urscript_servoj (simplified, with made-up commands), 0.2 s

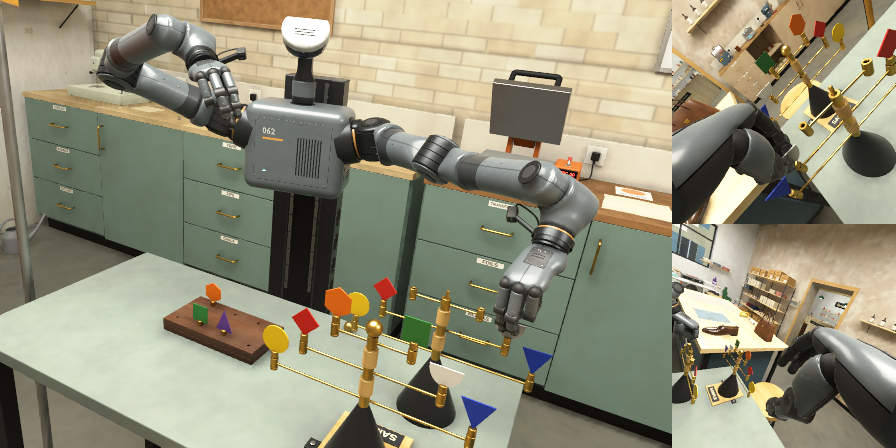R joints 102 76 -67 104 -84 44 -139, 553 -3 469, 26 45 -85, 83 34 44, 46, tips 17 16 123, 26 78 124, 6 78 124, -13 40 67. L joints 76 56 -33 18 88 -77 -56, 692 547 221, 5 0 -100, -88 48 -4, 1, tips 17 -38 123, 24 -57 124, 6 -53 124, -14 -43 56. Torso joints 616. Camera 1489 381 645, -92 -16 -35, -21 97 10
right: servoj([1.7743, 1.3340, -1.1735, 1.8103, -1.4705, 0.7620, -2.4320])
right: rq_move(133)
right: set_thumb([0.017, 0.016, 0.123])
right: set_index([0.026, 0.078, 0.124])
right: set_middle([0.006, 0.078, 0.124])
right: set_ring([-0.013, 0.040, 0.067])
left: servoj([1.3294, 0.9861, -0.5828, 0.3221, 1.5394, -1.3370, -0.9751])
left: rq_move(253)
left: set_thumb([0.017, -0.038, 0.123])
left: set_index([0.024, -0.057, 0.124])
left: set_middle([0.006, -0.053, 0.124])
left: set_ring([-0.014, -0.043, 0.056])
set_torso([0.616])

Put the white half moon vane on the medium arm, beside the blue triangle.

right: servoj([1.7746, 1.3337, -1.1735, 1.8099, -1.4703, 0.7630, -2.4325])
right: rq_move(131)
right: set_thumb([0.017, 0.015, 0.123])
right: set_ring([-0.013, 0.040, 0.066])
left: servoj([1.3260, 0.9883, -0.5826, 0.3287, 1.5407, -1.3370, -0.9719])
left: rq_move(243)
left: set_thumb([0.017, -0.036, 0.123])
left: set_index([0.024, -0.060, 0.124])
left: set_middle([0.006, -0.054, 0.124])
left: set_ring([-0.013, -0.043, 0.057])
